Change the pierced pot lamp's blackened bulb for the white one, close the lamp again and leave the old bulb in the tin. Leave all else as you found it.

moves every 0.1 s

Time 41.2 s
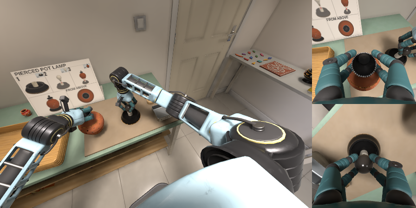C549 R456630355500600500402500519022t519480630i519519631m481520631r481480631e523586318 L412608328489562577599500515032t519524631i519476631m481472632r481528632e396595215

R501499499500478500500
R501499499500457500500t499509497
R501499499500441500500
R501499499500435500500t499511497i500482493m500480492r500519492
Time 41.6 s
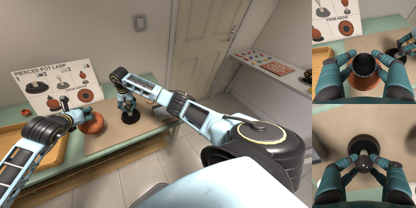C549 R456630355500600500404500471022t519480630i519519631m481519631r481480631e523585319 L412608328489562577599500515032t519524631i519476631m481472632r481528632e396594215

R501498499500433500500t499513496i500480492m500477491r500522491
R501498499500433500500t499514495i500477490m500475489r500524489
R501499499500433500500
R501499499500433500500
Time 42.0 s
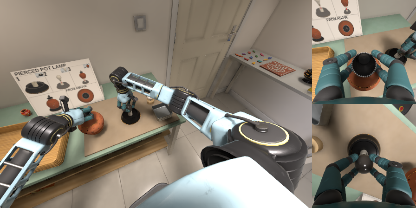C549 R456630355500600500453500412022t519480630i519519631m481519631r481481631e525582321 L412608328489562577599500515032t519524631i519476631m481472632r481528632e396594215

R501498499500433500500r500523490
R501498499500433500500
R501498499500433500500e499494502
R501498499500433500500
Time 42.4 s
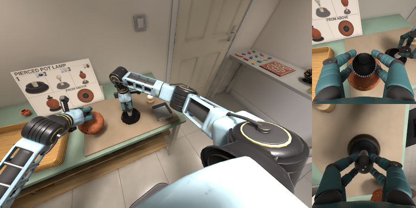C549 R456630355500600499529499404022t519480630i519519631m481519631r481481631e526579323 L412608328489562577599500515032t519524631i519476631m481472632r481528632e396595215

R501499499500433500500
R501498499500433500500
R501498499501433500500
R501498499501432500500
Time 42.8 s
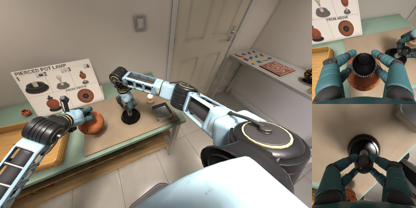C549 R456630355500600500589499453022t519480630i519519631m481519631r481481631e526577324 L412608328489562577599500515032t519524631i519476631m481472632r481528632e396595215

R501498499500432500500
R501498499500433500500
R501498499500433500500
R501498499500433501500
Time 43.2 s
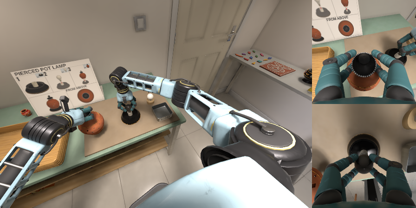C549 R456630355501600500595499530022t519480630i519519631m481519631r481481631e527574325 L412608328489562577599500515032t519524631i519476631m481472632r481528632e396595215

R501498499500433501500
R501498499500433500500
R501498499500433500500e498498500
R501498499500433500500
